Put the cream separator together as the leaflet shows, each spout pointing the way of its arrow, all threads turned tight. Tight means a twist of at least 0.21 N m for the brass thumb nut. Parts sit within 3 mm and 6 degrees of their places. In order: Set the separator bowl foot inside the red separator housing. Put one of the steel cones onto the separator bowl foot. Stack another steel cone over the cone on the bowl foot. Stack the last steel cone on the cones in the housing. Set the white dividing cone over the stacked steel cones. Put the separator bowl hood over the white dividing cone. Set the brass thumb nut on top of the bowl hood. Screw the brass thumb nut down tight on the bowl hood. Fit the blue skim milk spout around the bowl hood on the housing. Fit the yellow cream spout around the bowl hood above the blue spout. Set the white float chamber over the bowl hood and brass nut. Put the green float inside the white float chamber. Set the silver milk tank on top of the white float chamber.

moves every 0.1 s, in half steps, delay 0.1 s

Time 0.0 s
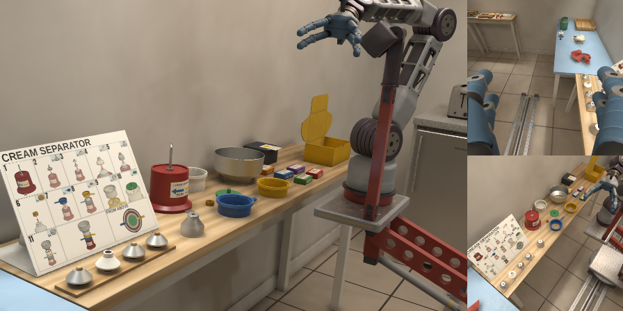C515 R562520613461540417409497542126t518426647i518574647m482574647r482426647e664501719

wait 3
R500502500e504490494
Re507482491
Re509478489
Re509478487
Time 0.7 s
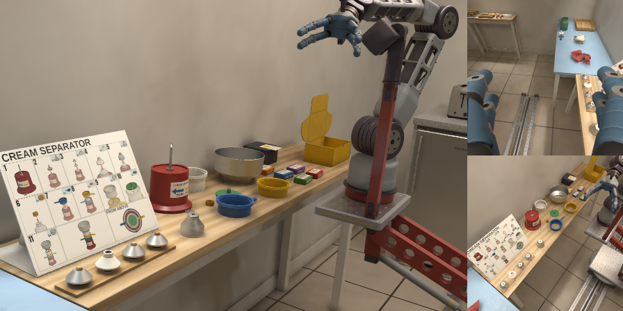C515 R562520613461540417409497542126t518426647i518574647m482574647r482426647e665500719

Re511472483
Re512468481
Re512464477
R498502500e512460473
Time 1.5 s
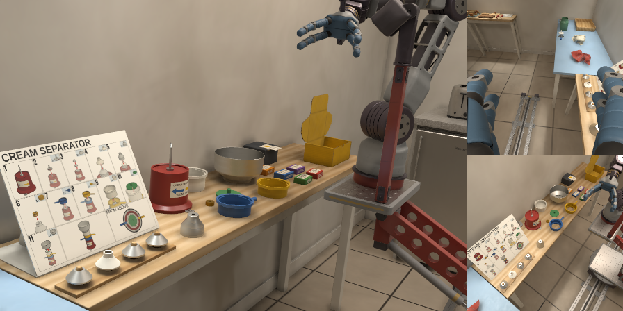C515 R562520613461540417409497541126t518426647i518574647m482574647r482426647e670485709

R498500500e508446458
Re505446460
Re501446460
Re500446458
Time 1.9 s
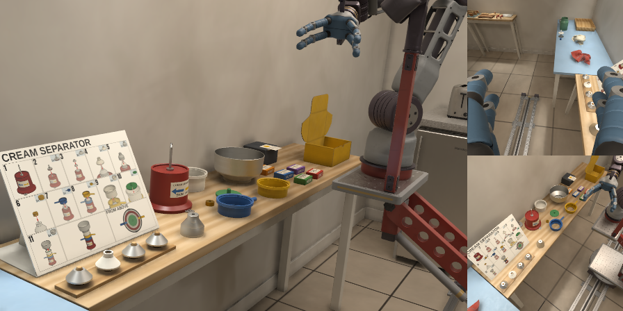C515 R562520613461540417409498541126t518426647i518574647m482574647r482426647e672473701

Re498444458
Re494444457
Re490444457
Re488444457
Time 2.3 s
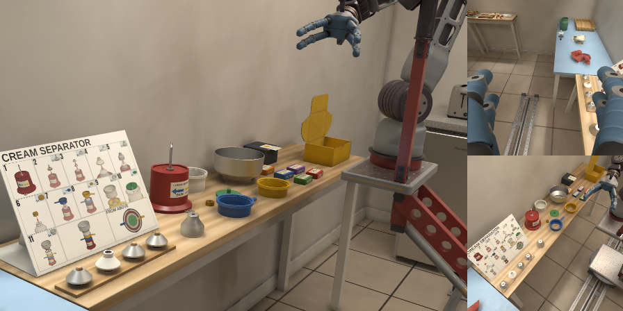C515 R562520613461540417409498541126t518426647i518574647m482574647r482426647e671461692

Re486444457
Re481444458
R498500500e479446460
Re481456466
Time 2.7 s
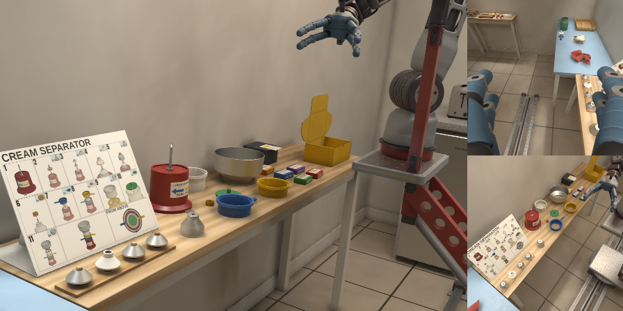C515 R562520613461540417409498541126t518426647i518574647m482574647r482426647e668449683

R500500500e484466475
Re490474481
Re493480485
R500498500
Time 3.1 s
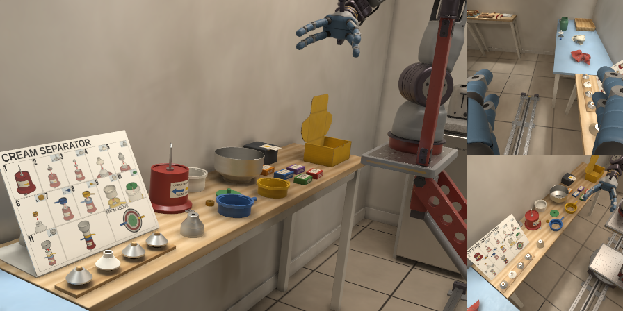C515 R562520613461540417409498541126t518426647i518574647m482574647r482426647e664441677

Re499492494
hold
hold
hold
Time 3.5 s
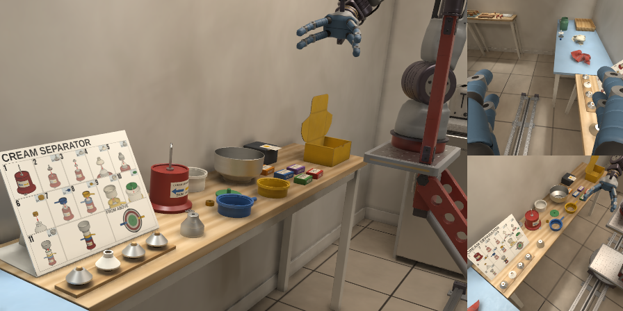C515 R562519613461540417409498541126t518426647i518574647m482574647r482426647e663439675

hold
hold
hold
B500505500
B500514500
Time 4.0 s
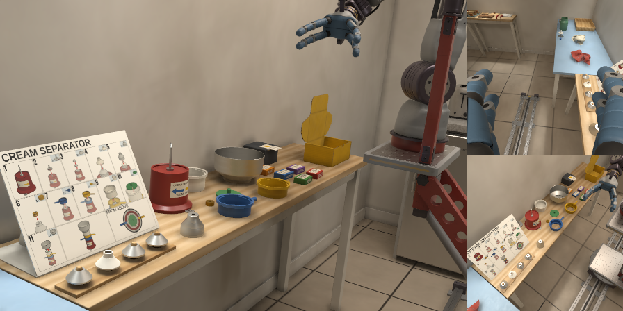C515 R562520613461540417409498542126t518426647i518574647m482574647r482426647e663439675

B500526500
R500500498 B500536500
B500545500
B501552500
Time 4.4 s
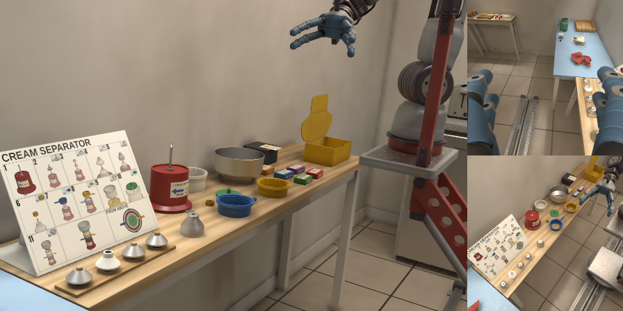C515 R556520603461540417409498542126t518426647i518574647m482574647r482426647e658439667

B501559500
B500564500
B500568500
B501569500
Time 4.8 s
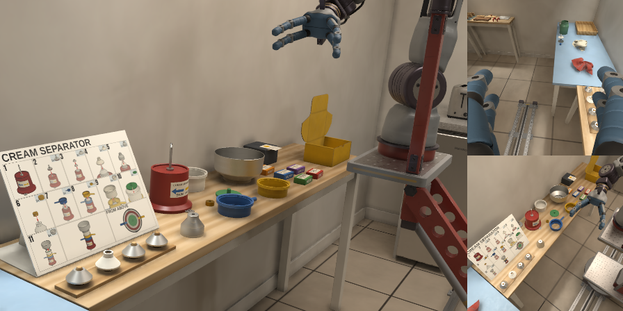C515 R542520581461540417409498541126t518426647i518574647m482574647r482426647e645439646

B501569500
B500567501
B500565501
B500560500
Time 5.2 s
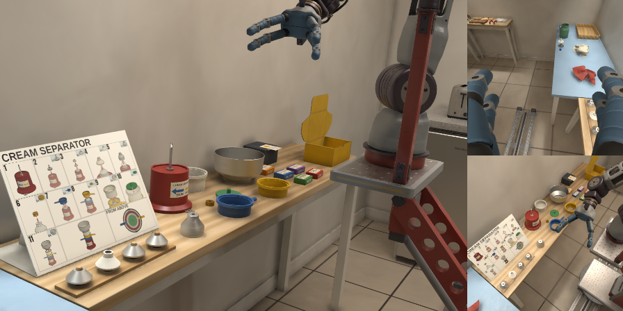C515 R527520556461540417409498541126t518426647i518574647m482574647r482426647e630439621

B500554500
B501546500
B501537500
B500527500
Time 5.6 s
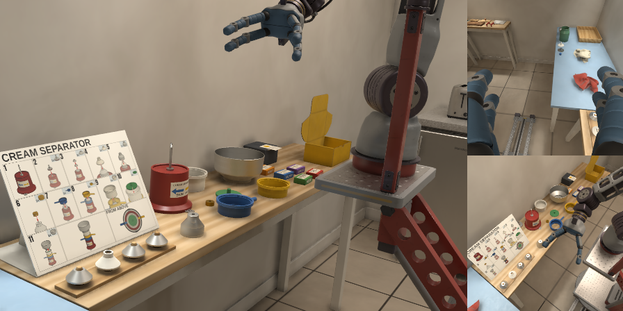C515 R515520537461540417409498541126t518426647i518574647m482574647r482426647e617439601

B500517500
hold
hold
hold
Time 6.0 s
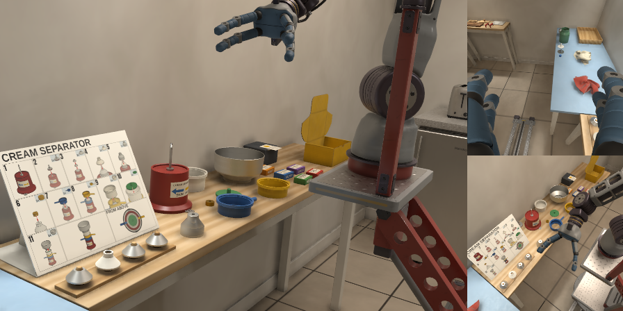C515 R512520532461540417409498541126t518426647i518574647m482574647r482426647e613439594

R493516509505504492500t500503500i500497500m500497500r500503500 B500501500
R486532521509508485500t500507500i500493500m500493500r500507500
R479548530514512479500t500510500i500490500m500490500r500510500
R476560542516516475500t500511500i500490500m500490500r500510500
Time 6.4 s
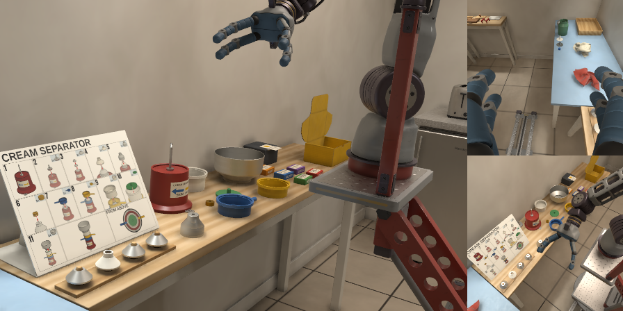C515 R510524535461546420411502545121t518431647i518568647m482568647r482432647e611439594

R474564548518518473500t500509500i500490500m500490500r500510500
R471564554520520474500t500507500i500496500m500496500r500504500
R473562558520522474500i500496500m500496500r500504500
R471562562520524476500t500496500i500496500m500496500r500504500
